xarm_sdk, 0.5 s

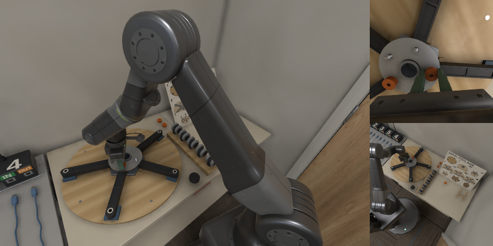R 510 307 63, 0 0 -100, -97 24 0, 27. Base. Camera 14 311 641, 69 -39 -61, -43 -90 9
arm.set_servo_cartesian([510.2, 307.4, 62.7, -179.9, -0.1, -103.9])
arm.set_gripper_position(207)
base.move(0.0, 0.0, 0.0)

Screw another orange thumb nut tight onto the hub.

arm.set_servo_cartesian([510.0, 307.0, 62.1, -179.9, -0.2, -126.5])
arm.set_gripper_position(284)
base.move(0.0, -0.1, 0.0)
